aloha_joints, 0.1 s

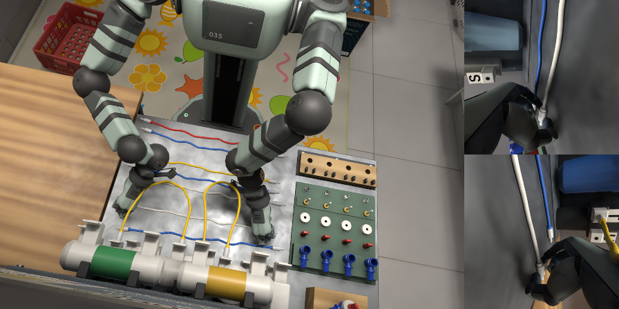R joints 47 29 121 91 70 88 -74, 547 -223 1, 3 -56 -83, 100 -1 4, 10, tips 14 23 90, 14 56 91, 5 36 62, -8 33 55. L joints 99 -1 30 90 64 31 -3, 551 208 1, 3 58 -82, -100 1 -3, 10, tips 14 -24 90, 15 -56 91, 5 -37 62, -8 -34 55. Torso joints 725. Base. Camera 755 37 956, -41 3 -91, -16 98 10
[1.732, -0.025, 0.527, 1.573, 1.108, 0.546, -0.054, 0.13, 0.014, -0.024, 0.090, 0.015, -0.056, 0.091, 0.005, -0.037, 0.062, -0.008, -0.034, 0.055, 0.814, 0.511, 2.118, 1.585, 1.225, 1.534, -1.284, 0.13, 0.014, 0.023, 0.090, 0.014, 0.056, 0.091, 0.005, 0.036, 0.062, -0.008, 0.033, 0.055, 0.725, 0.000, 0.000, 0.000]

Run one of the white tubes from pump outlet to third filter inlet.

[1.721, -0.027, 0.522, 1.561, 1.103, 0.548, -0.057, 0.07, 0.014, -0.028, 0.090, 0.015, -0.052, 0.091, 0.005, -0.037, 0.062, -0.008, -0.034, 0.055, 0.830, 0.516, 2.086, 1.575, 1.205, 1.518, -1.280, 0.06, 0.014, 0.028, 0.090, 0.014, 0.051, 0.091, 0.005, 0.037, 0.062, -0.008, 0.033, 0.055, 0.725, 0.000, 0.000, 0.000]
